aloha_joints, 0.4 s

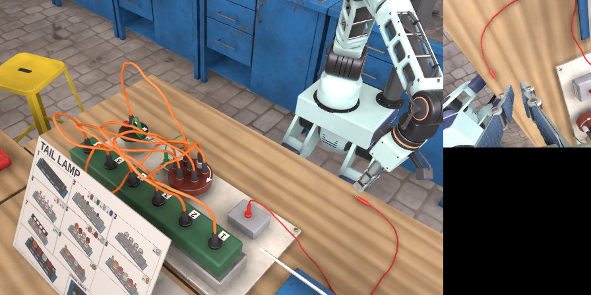R joints -17 24 33 95 -21 79 -24, 381 259 155, -4 -26 -96, 98 -17 0, 17. Torso joints 302. Base. Camera 1143 438 905, -57 -47 -68, -65 76 2
[-0.299, 0.426, 0.578, 1.655, -0.373, 1.380, -0.415, 0.12, 0.302, 0.000, 0.000, 0.000]

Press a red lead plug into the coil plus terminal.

[-0.713, 0.776, 0.541, 1.331, -0.545, 1.764, -0.209, 0.12, 0.302, 0.000, 0.000, 0.000]
